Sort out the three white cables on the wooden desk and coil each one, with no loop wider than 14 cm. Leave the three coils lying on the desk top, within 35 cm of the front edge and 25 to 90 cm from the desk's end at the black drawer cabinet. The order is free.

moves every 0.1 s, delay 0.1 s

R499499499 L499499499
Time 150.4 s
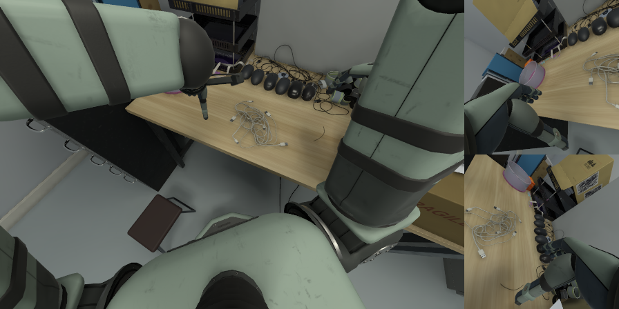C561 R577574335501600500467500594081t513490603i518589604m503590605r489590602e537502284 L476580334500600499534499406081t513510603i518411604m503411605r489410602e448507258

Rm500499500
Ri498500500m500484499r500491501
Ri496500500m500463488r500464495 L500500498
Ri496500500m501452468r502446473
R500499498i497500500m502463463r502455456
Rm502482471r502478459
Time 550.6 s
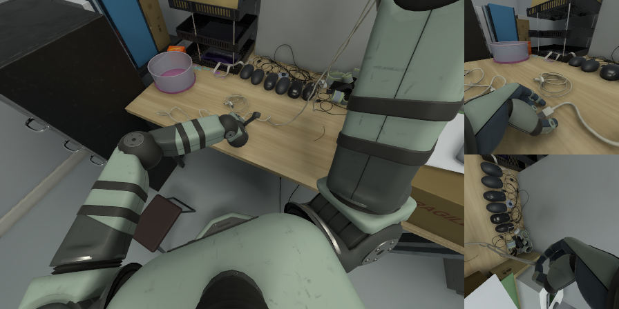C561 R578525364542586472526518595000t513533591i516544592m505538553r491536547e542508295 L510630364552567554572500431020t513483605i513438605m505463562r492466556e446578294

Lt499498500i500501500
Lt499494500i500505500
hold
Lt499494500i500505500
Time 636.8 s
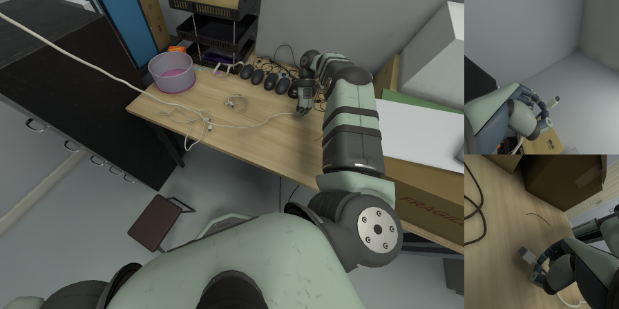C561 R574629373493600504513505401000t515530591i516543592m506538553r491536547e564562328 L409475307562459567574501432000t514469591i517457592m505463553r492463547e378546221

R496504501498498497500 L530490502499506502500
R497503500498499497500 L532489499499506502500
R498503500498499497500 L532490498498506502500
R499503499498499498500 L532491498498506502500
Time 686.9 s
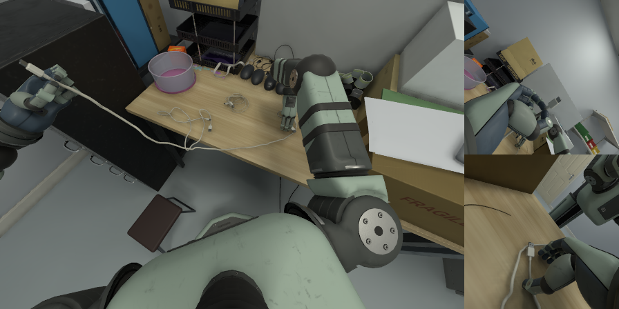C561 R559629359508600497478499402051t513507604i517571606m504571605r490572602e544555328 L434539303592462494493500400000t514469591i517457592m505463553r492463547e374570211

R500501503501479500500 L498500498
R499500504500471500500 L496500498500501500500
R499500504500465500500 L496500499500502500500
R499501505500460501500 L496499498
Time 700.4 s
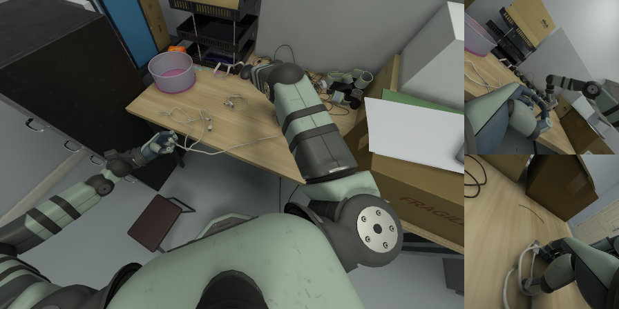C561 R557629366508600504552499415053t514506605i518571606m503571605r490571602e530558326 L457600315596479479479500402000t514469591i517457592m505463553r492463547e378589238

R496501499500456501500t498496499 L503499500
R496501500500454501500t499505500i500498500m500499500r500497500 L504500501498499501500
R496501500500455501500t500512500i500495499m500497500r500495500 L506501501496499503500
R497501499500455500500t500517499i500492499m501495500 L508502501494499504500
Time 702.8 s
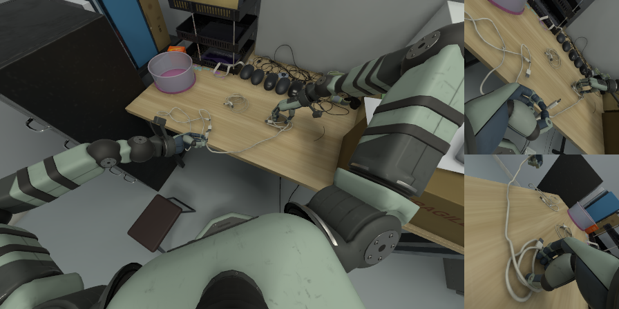C561 R553630363498600492401499513030t513517605i518560605m503559605r490554602e580537313 L481610322599517499511433426000t514469591i517457592m505463553r492463547e384572259

R500499498500468500500i500499500 L509503501492495504500
R501499498500475500500t499501500 L507502501494496503500
R501499498500479500500 L506501501495497503500
R500499499500480500500i500499500 L506501500496497503500
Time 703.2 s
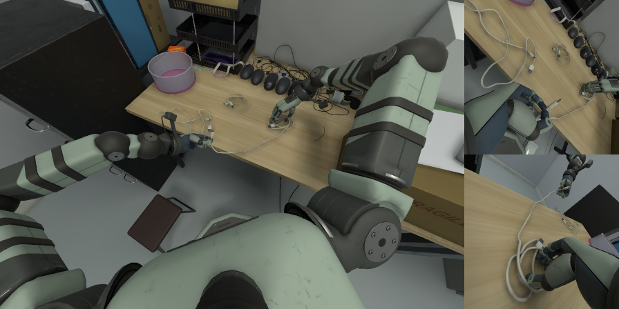C561 R554629363501600492404499473029t513517605i518560606m503558605r490553602e577544318 L484612323597522503519427434000t514469591i517457592m505463553r492463547e387569264

R499500499500481500500t500501500 L505502500496497502500
R500500499500481500500i500498500r500499500 L505502501495497502500
R500499499500479500500t500502500 L506502501495497503500
R500499499500475500500m500499500 L508502501494496503500
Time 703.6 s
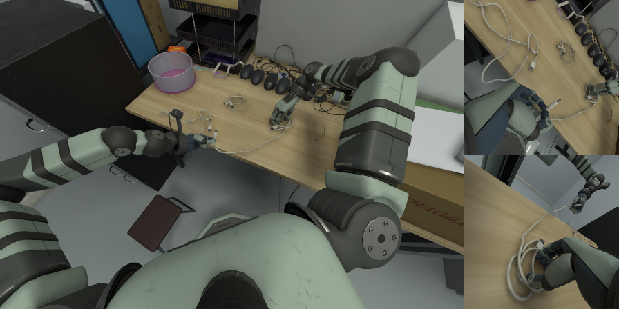C561 R554629363504600493416499446029t513517605i517559606m503558605r490553602e573549322 L487613324596526506524424440000t514469591i517457592m505463553r492463547e391567268

R500499499500470500500 L509503501493495504500
R500500499500463500500 L510503502491494505500
R500500499500459500500m500499500r500499500 L511503502490494505500
R500500499501456500500i500498499 L512503503489494506500
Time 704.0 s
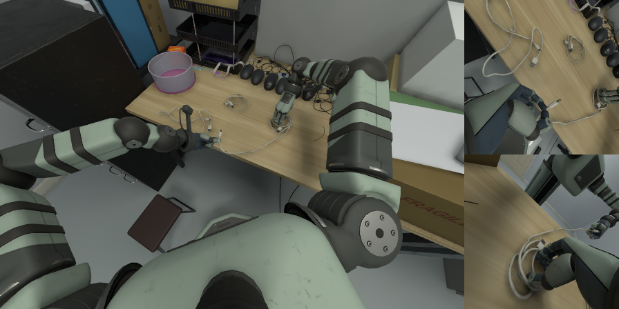C561 R554629364507600495455499411027t513519605i517558606m503557605r490552602e565556326 L491615325594534510534419453000t514469591i517457592m505463553r492463547e398562275

R500500499501456500500 L512504503489493506500
R499500499500456500500t499501500 L513504503489493506500
R499500499500457500500i500499500e465502504 L512504502490493505500
R499501499500458500500e459497501 L511503502490494505500
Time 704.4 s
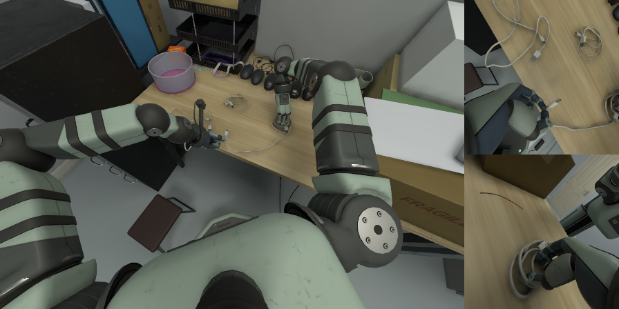C561 R554629365508600501519500402025t514519605i517557605m503556605r490552602e552558328 L496617327589543513545416470000t514469591i517457592m505463553r492463547e409557282

R499501499500462500500e456501500 L509503501491494505500
R499501498499473500500e461502498 L507502501494496504500
R499500497500486500500 L505501501497498502500
R500500497500495500500t498500500
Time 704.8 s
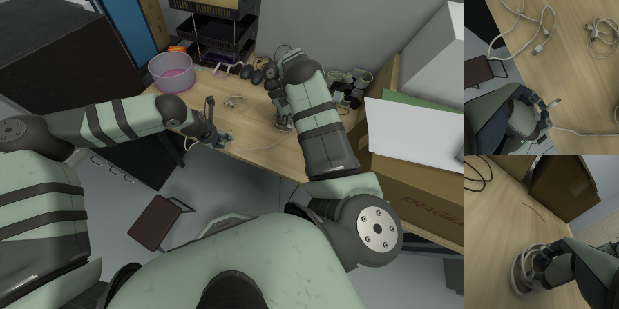C561 R554629365507600504557499418024t514520605i517557605m503556605r490552602e536557327 L499619328586550514551416481000t514469591i517457592m505463553r492463547e417555286

L500500499
Rr499499500 L500500499
Rm500499500
hold
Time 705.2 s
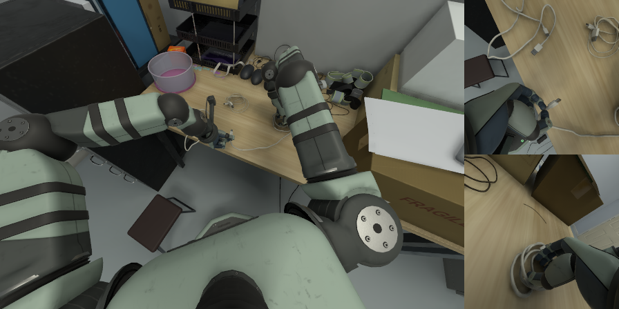C561 R554629365507600504558499419025t514520605i517557605m503556605r489551602e535557327 L499619328586550514551416481000t514469591i517457592m505463553r492463547e417555286

hold
Rt499501499i500499500 L499499499
L498499498
Rt499501500
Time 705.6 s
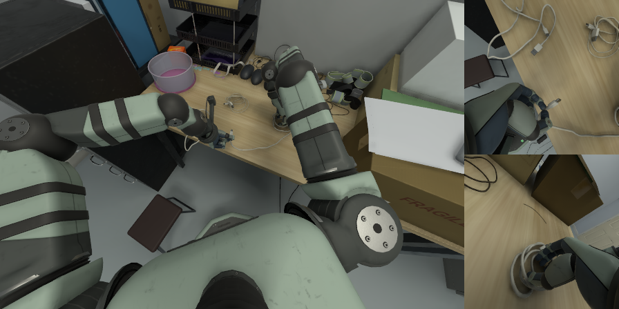C561 R554629365507600504558499418024t514520604i517556605m503555605r489551602e535557327 L499619328586550514551416481000t514469591i517457592m505463553r492463547e417555286

R500500498
hold
hold
Rt499501500
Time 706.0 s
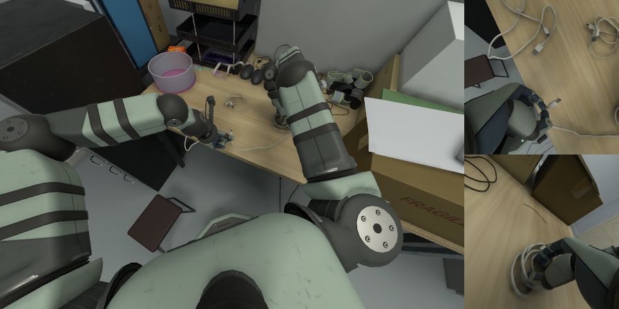C561 R554629365507600504558499418023t513520605i517556605m503555605r489551602e536557327 L499619328586550514551416481000t514469591i517457592m505463553r492463547e417555286

R500500498501503500500
R501500498501510500500i501500500m500501500r500503500e508493500
R501500497500516500500i500501500m500502500r500507500
R500500497500517499500i500502500m500503500r500508500
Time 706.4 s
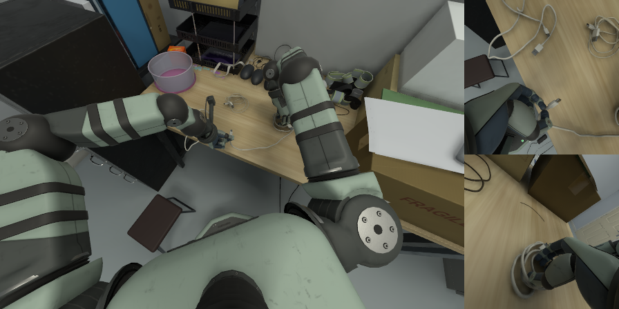C561 R554629365507600503547499412023t512520605i518556605m503556605r489553602e539554327 L499619328586550514551416481000t514469591i517457592m505463553r492463547e417555286

R501500498500517499500t501500500
R500499498500518500500t501500500
R500499497500518500500
R500498497500518500500
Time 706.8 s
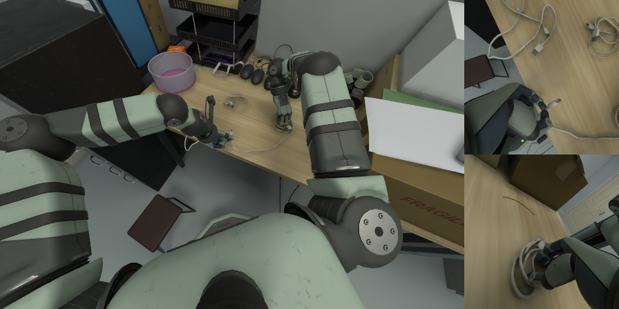C561 R554629364508600501523499403025t512521604i517558605m503558605r489559602e547553327 L499618328586550514551416481000t514469591i517457592m505463553r492463547e417555286

R500497498500518500500
R500495498500517499500
R500493498500516499500
R499490498500515500500
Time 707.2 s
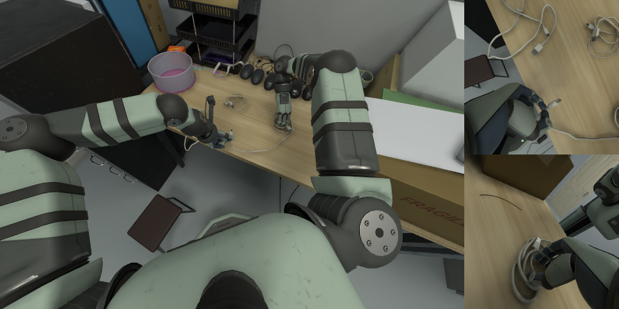C561 R555627364509600498497499400025t513521605i518558605m503558605r489559602e554552327 L499618328586550514551416481000t514469591i517457592m505463553r492463547e416555286

R499486498501513500500
R500481498501512500500
R500483498500510500500
R499491498
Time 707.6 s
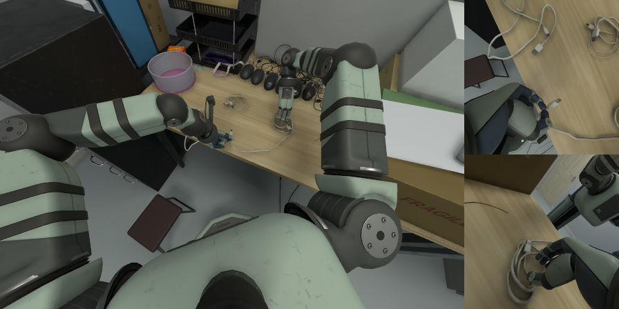C561 R554621364508600497479499402025t513521605i518558605m503558605r489559602e559548325 L499618328586550514551416481000t514469591i517457592m505463553r492463547e416555286

hold
R499499499
hold
hold
hold
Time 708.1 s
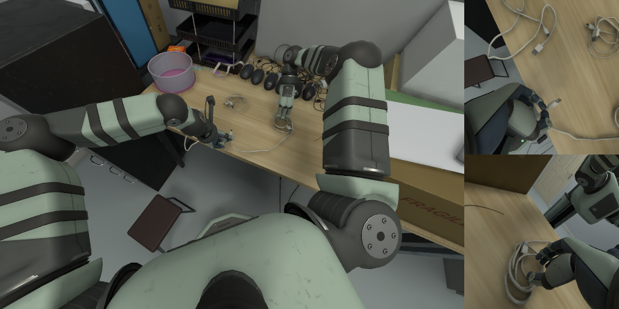C561 R554620364508600497478499402025t513521605i518558605m503558605r489559602e559547325 L499618328586550514551416481000t514469591i517457592m505463553r492463547e416555286

hold
hold
hold
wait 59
R500499498500512500500t500497500i500503500m500503500r500503500
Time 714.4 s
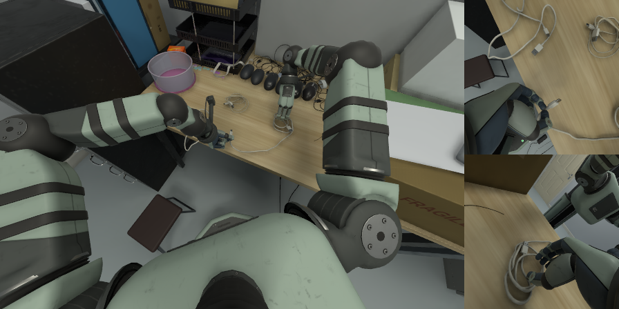C561 R554620364508600497478499402025t513521605i518558605m503558605r489559602e559547325 L499619328586550514551416481000t514469591i517457592m505463553r492463547e416555286

R500499498500526500500t500496500i500504500m500504500r500504500
R500498497500540500500
R499498497500547499500
R499498497500540499500
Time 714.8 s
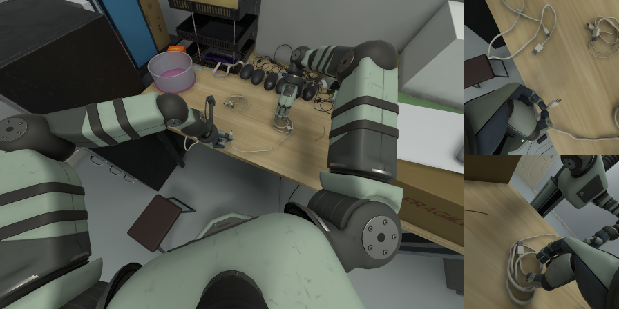C561 R554621363506600494439499421032t513517605i518562605m503562605r489562602e570544321 L499619328586550514551416481000t514469591i517457592m505463553r492463547e416555285

R498498497500528500500
R498499498501521500500
R499499499501519500500
R500499499500519500500
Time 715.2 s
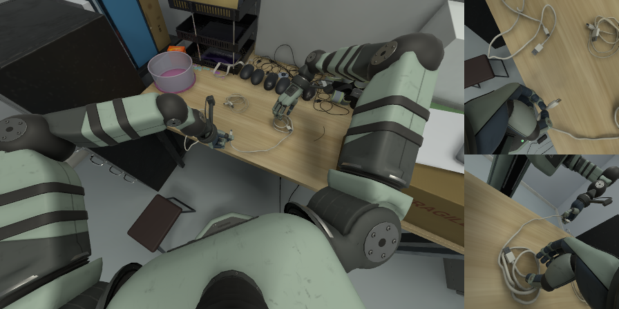C561 R554621363503600492412499453033t513517605i518562605m503562605r489563602e576540316 L499619328586550514551416481000t514469591i517457592m505463553r492463547e416555286

R499498498500519500500
R499498498500519500500
R499498498500520500500
R499499499500524500500
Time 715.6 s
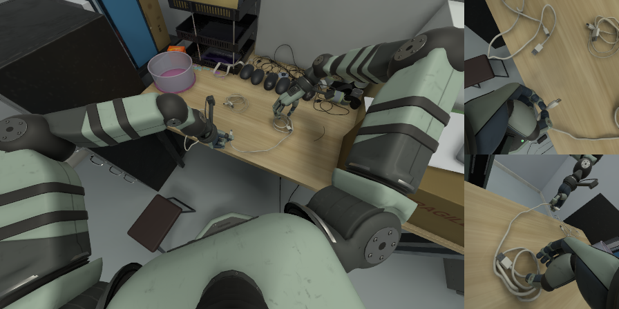C561 R554620363501600491402499480033t513517605i518562605m503562605r489563602e581536312 L499619328586550514551416481000t514469591i517457592m505463553r492463547e416555286

R499499499501531500500e520490481
R498498498501542500500
R498498498500551500500
R499498499500556500500
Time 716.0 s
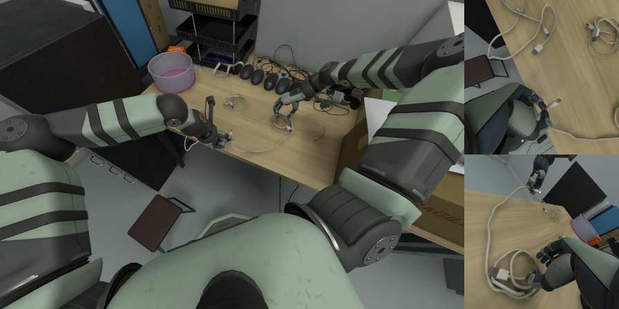C561 R553621362496600492406499533033t513517605i518562605m503562605r489563602e590531301 L499619328586550514551416481000t514469591i517457592m505463553r492463547e416555286

R499498500500556499500
R498499501500556499500
R499499501501556500500
R499499501501553500500e475486508
